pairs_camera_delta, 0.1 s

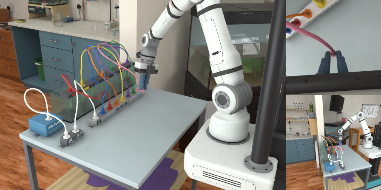R 2 -38 1367, -16 96 25, 81 -2 59, 14. Camera 671, 2 -91 -42

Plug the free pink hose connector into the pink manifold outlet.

position x=+6 y=-20 z=+42 rotation rx=+8.4 ry=-5.1 rz=+3.4 grip=-14
